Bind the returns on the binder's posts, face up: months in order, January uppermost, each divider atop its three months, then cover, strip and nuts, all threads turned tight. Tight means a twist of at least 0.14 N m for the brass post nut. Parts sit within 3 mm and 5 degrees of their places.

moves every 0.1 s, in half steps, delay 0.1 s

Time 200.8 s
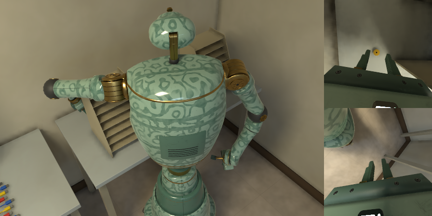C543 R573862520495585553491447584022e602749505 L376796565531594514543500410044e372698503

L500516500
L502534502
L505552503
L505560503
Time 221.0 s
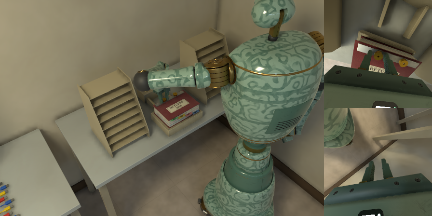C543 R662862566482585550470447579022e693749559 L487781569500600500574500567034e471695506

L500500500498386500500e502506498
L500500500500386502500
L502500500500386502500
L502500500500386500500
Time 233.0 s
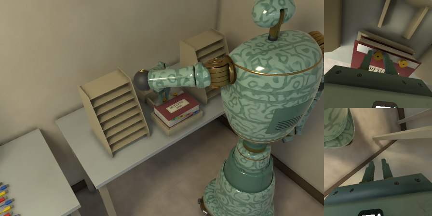C543 R662862566482585550470447579022e692749558 L488781569500600500566500575034e471695506

L500500500498386500500
L500500500500388500500e501508496
L500500500500388500500
L502498500500386500500
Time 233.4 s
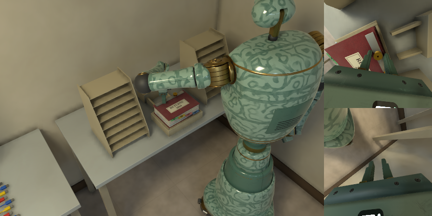C543 R662862566482585550470447579022e692749558 L487781569500600500490500599034e471697505

L502498500498386500500
L500500500498392500500
L500500500500432500500
L500500500500474500500
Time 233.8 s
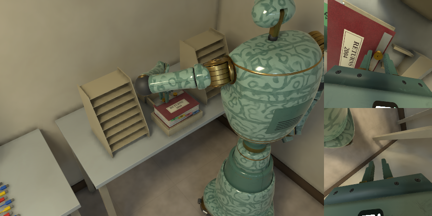C543 R662862566482585550470447579022e692749558 L488781569500600500421500561034e472700504

hold
hold
L500500498500548500486e497488505
L500500498502592500500
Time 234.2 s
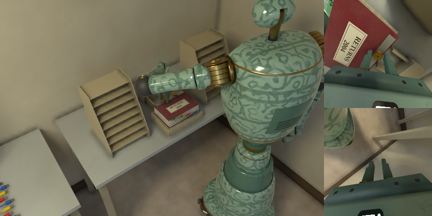C543 R662862566482585550470447579022e692749558 L488781569500600500414500551034e472700504

L500498500502612500500
L500498500502614500500
L500498500500616500495
L500498500500614500500
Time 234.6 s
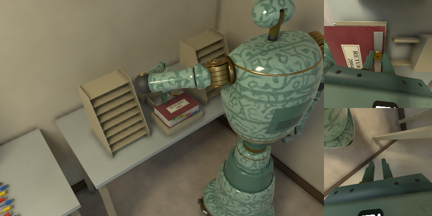C543 R662862566482585550470447579022e692749558 L488781569500600500470500596024e471698505

L500498500502614500500
L500498500502614500500e497482507
L500498500502614500500
L500498500502614500500
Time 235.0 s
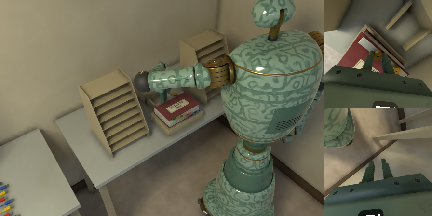C543 R662862566482585550470447579022e692749558 L488781569500600500550500586024e471695506

L500498500502614500500
L500498500502614500500
L500498500500614500500
L500498500500614500500
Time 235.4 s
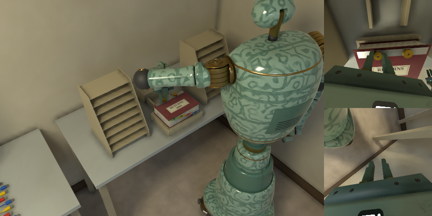C543 R662862566482585550470447579022e693749559 L488781569500600500598500521024e471693507

L500498500502614500500
L500498500502614500500
L500498500500614498500e500484508
L500498500500614500500
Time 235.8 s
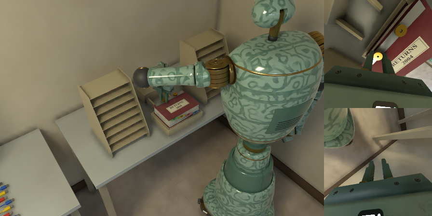C543 R662862566482585550470447579022e693749559 L488781569500600500582500442024e471691508

L500498500500614500500
L500496500500614500500
L500496500500614500500
L500496500500614500500
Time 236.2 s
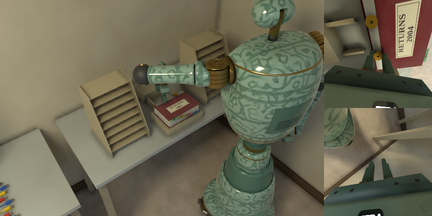C543 R662862566482585550470447579022e692749558 L488781569500600500513500401024e471689510

L500496500500614500500e499482506
L500496500500614498500
L500496500500614498500
L500496500502606500500
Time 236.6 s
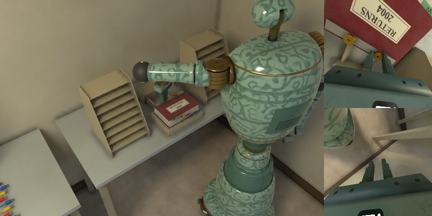C543 R662862566482585550470447579022e693749559 L488781569500600500436500423024e471686512

L500496500502568500500
L500496500500526500500
hold
hold
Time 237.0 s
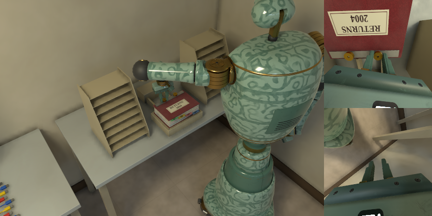C543 R662862566482585550470447579022e693749559 L488781569500600500407500464024e471685512

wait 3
L500494500
hold
hold
L500494500500454502510
L500494500500408502500
L501498496500388500500
L500500498500386500500e498504492
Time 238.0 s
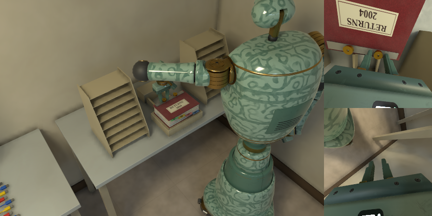C543 R662862566482585550470447579022e693749559 L488781569500600500422500437034e471686512

L500500498500386500500
L502500500500386500500
L502500498498386500500
L500500500500386500500
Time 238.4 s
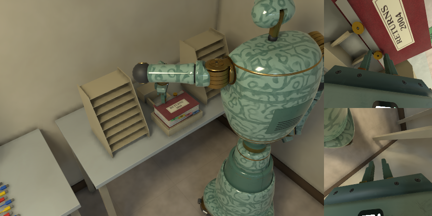C543 R662862566482585550470447579022e693749559 L488781569500600500494500400034e471688510

L500500500500386500500
L502500498500386500500
L500500498500386500500
L500500500500386500500
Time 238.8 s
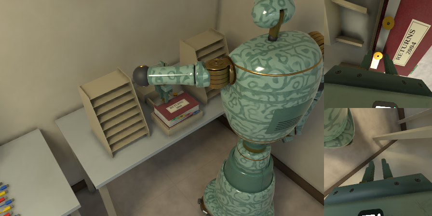C543 R662862566482585550470447579022e693749559 L488781569500600500562500421034e471690509

L500498500498386500500e502506498
L500498500498386500500
L502500500500386502500
L502502498500386502500
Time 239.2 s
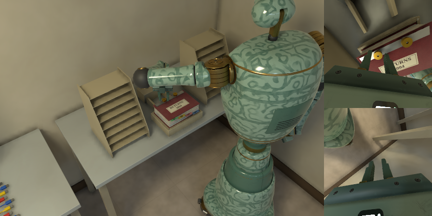C543 R662862566482585550470447579022e692749558 L488781569500600500600500502034e471692508

L500500500500386500500
L500498500500386500500
L500498500498386500500e500504498
L500500500498386500500
